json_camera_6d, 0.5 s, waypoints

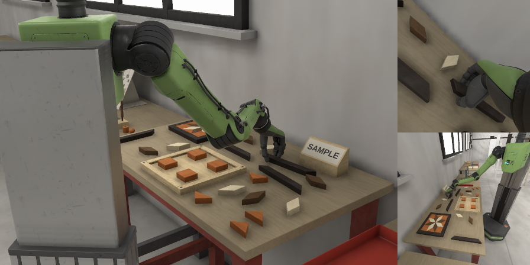R 266 86 1666, 9 96 27, 76 -24 60, 37, tips 15 20 124, 24 73 125, 6 73 125, -10 40 65. Base. Camera 683, -4 -94 -34
{"arm": {"position": [0.266, 0.086, 1.666], "rotation": [-0.640, -0.155, 0.753, 0.763, -0.244, 0.598], "gripper": 0.037, "thumb": [0.015, 0.020, 0.124], "index": [0.024, 0.073, 0.125], "middle": [0.006, 0.073, 0.125], "ring": [-0.010, 0.040, 0.065]}, "base": [0.000, 0.000, 0.000]}

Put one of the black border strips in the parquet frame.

{"arm": {"position": [0.273, 0.063, 1.650], "rotation": [-0.634, -0.126, 0.763, 0.764, -0.255, 0.593], "gripper": 0.038, "thumb": [0.015, 0.020, 0.124], "index": [0.024, 0.073, 0.125], "middle": [0.006, 0.073, 0.125], "ring": [-0.010, 0.040, 0.065]}, "base": [0.000, 0.000, 0.000]}
